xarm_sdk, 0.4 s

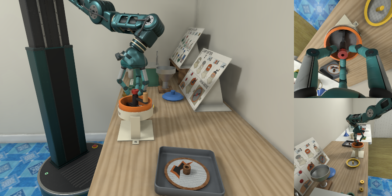R 596 -31 175, -1 0 -100, 54 84 0, 37, tips 0 -27 152, 24 14 152, -23 13 151. Base. Camera 1068 -533 412, -59 72 -36, 77 63 0
arm.set_servo_cartesian([595.8, -30.7, 174.7, -179.8, -0.2, 147.0])
arm.set_gripper_position(214)
arm.move_thumb(0.0, -27.2, 151.8)
arm.move_index(23.6, 13.6, 151.8)
arm.move_middle(-22.8, 13.2, 151.4)
base.move(0.0, 0.0, 0.0)

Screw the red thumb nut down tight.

arm.set_servo_cartesian([596.2, -30.7, 174.4, -179.9, -0.3, 183.2])
arm.set_gripper_position(230)
arm.move_thumb(0.0, -27.8, 152.3)
arm.move_index(23.6, 13.7, 151.6)
arm.move_middle(-24.3, 14.0, 152.0)
base.move(0.1, 0.0, 0.0)
